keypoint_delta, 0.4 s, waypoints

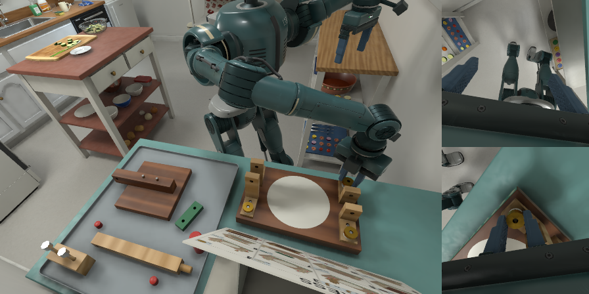R 306 535 372, 1 100 2, 61 0 -79, 26. L 381 327 711, 0 100 0, -81 0 -59, 110. Base. Camera 613, -7 70 71, 100 10 0

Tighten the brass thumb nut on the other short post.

R500500500513499523487501477 L500500500 B500500500
